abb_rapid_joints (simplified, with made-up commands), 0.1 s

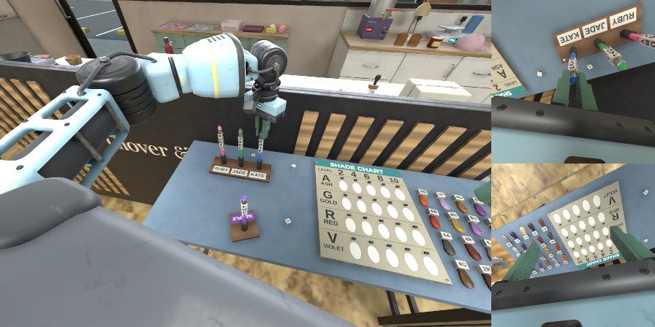R joints 130 58 -84 114 -69 107 -120, 399 -280 1180, 0 0 -100, 0 100 0, 110. L joints 113 24 -93 70 -85 91 -155, 591 158 1031, 0 0 -100, 35 94 0, 12. Torso joints 468. Base. Head 22 47. Camera 147 30 1386, 63 26 -73, 38 -92 0
T_ROB_R: MoveAbsJ [130.4,57.5,-83.8,113.7,-68.9,107.4,-119.9], v10, fine, tool0;
T_ROB_R: g_MoveTo 110.0;
T_ROB_L: MoveAbsJ [113.5,23.9,-92.9,70.1,-85.2,90.6,-154.5], v10, fine, tool0;
T_ROB_L: g_MoveTo 11.7;
Set_torso [467.8];
Set_base [0.0,0.0,0.0];
Set_head [22.4,47.3];

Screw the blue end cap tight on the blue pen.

T_ROB_L: MoveAbsJ [113.4,23.9,-92.9,70.1,-85.2,90.5,-154.9], v20, fine, tool0;
T_ROB_L: g_MoveTo 9.2;
